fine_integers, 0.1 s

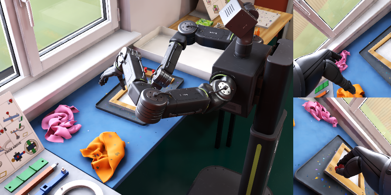R 473 110 71, 4 0 -100, 100 0 4, 4, tips 13 28 105, 19 45 106, 3 45 105, -11 39 102, -23 40 92. L 518 265 256, 0 0 -100, -100 0 0, 81, tips 13 10 103, 18 -89 104, 3 -90 105, -11 -90 102, -24 -88 86. Base. Camera -282 1323 1193, 41 -68 -61, -86 -51 -1
47258,11045,7120,21973,21986,419,436,1309,2774,10469,1862,4486,10633,330,4453,10519,-1054,3864,10174,-2330,4027,9219,51803,26484,25591,22242,-22185,13,8060,1262,1039,10329,1772,-8905,10425,337,-8954,10525,-1052,-9012,10210,-2365,-8787,8574,0,0,0

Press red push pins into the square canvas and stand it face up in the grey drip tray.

47273,12045,6144,21949,22018,540,0,1509,3493,10270,1780,3965,10486,334,4458,10482,-1052,3848,10166,-2321,4024,9219,51817,26448,25579,22240,-22186,7,8060,1262,1039,10329,1772,-8905,10425,337,-8954,10525,-1053,-9012,10210,-2365,-8787,8574,-8,1,2
